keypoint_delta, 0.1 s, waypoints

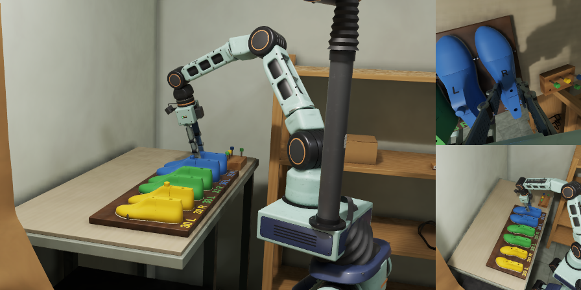R -57 402 1682, 25 96 13, 24 -19 95, 36. Base. Camera 507, 1 22 98, 100 -3 0

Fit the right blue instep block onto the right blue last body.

R500499500496502486504496515 B500501500
